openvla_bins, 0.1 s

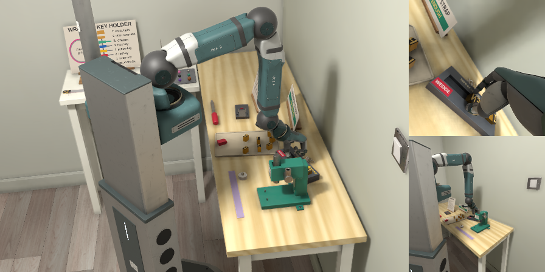R 340 81 1990, 12 86 50, 91 -29 28, 16, tips 15 25 125, 15 69 126, 7 43 71. Base. Camera 1275, -7 -82 -57

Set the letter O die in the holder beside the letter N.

128 125 126 128 128 128 43 128 128 128 128 127 128 128 128 129 128 128 128
